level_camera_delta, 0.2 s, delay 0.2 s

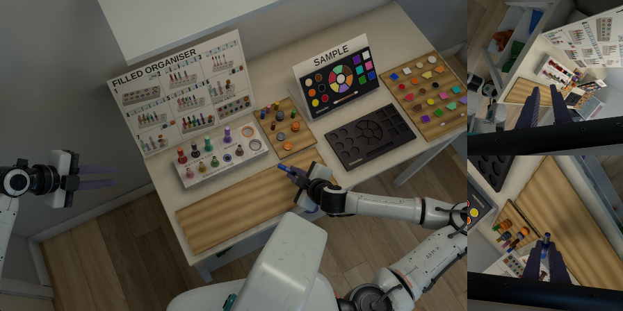R 175 1209 440, -26 78 57, -42 44 -80, 15. L -327 1023 364, 57 76 31, 20 -50 84, 23. Base. Camera 1284, -1 92 38, 100 1 0

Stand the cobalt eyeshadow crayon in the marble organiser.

R437481517531446447485 L500500500 B500500500
